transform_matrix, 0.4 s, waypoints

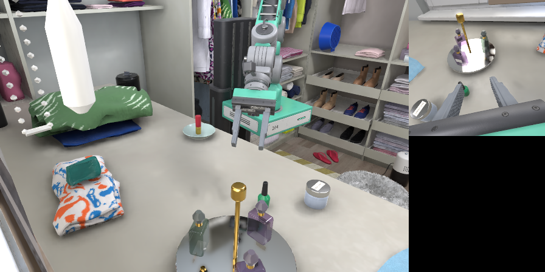R 449 -448 138, 51 -60 -62, -75 -66 1, 55. Camera 911 -883 475, -74 49 -45, 56 83 -1
matrix: 0.412 -0.753 0.513 0.449 -0.460 -0.658 -0.596 -0.448 0.787 0.009 -0.617 0.138; gripper: 0.055

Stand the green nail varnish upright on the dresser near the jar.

matrix: 0.444 -0.703 0.556 0.488 -0.437 -0.711 -0.551 -0.420 0.782 0.001 -0.623 0.108
